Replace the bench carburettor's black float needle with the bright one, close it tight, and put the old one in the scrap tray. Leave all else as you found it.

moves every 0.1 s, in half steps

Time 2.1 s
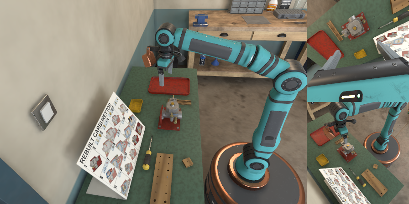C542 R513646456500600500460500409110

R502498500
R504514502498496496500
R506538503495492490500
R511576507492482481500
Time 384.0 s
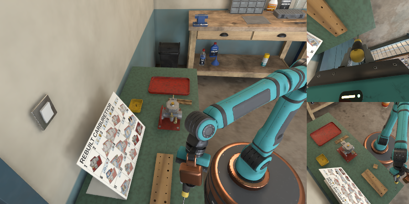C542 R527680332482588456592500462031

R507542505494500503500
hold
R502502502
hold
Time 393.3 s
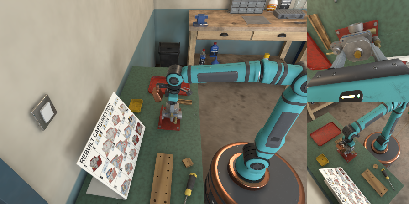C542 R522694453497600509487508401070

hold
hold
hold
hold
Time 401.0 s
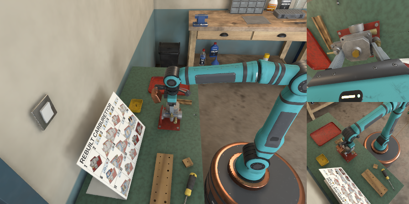C542 R522695453502599513486513402079

hold
hold
hold
hold
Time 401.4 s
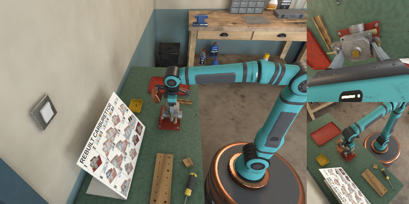C542 R522695453502599513486513402079

hold
hold
hold
hold
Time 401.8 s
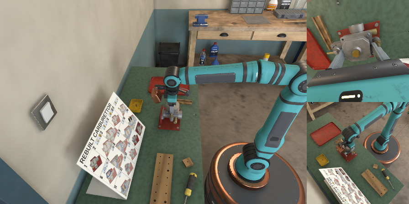C542 R522695453502599513486513402079

hold
hold
hold
hold
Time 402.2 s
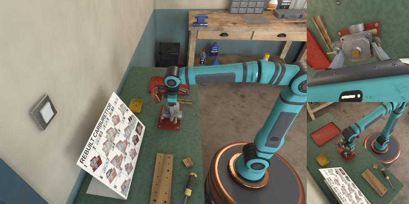C542 R522695453502599513486513402079

hold
hold
hold
hold
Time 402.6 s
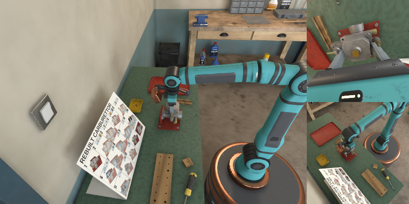C542 R522695453502599513486513402079

hold
hold
hold
hold
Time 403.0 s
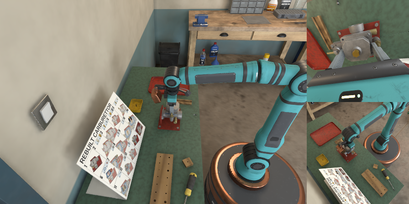C542 R522695453502599513486513402079

hold
hold
hold
hold
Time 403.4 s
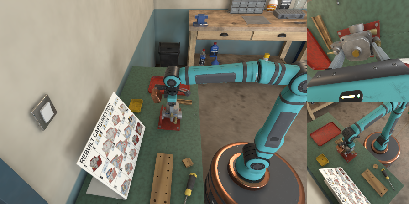C542 R522695453502599513486513402079

hold
hold
hold
hold
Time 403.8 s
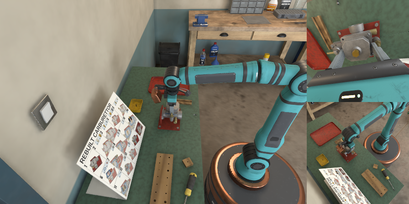C542 R522695453502599513486513402079

hold
hold
hold
hold
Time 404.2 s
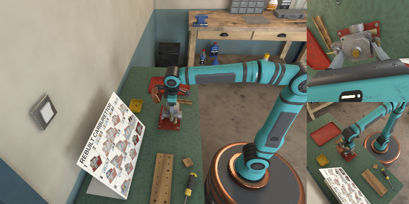C542 R522695453502599513486513402079

hold
hold
hold
hold
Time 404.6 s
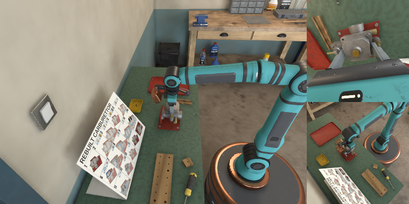C542 R522695453502599513486513402079

hold
hold
hold
hold
hold
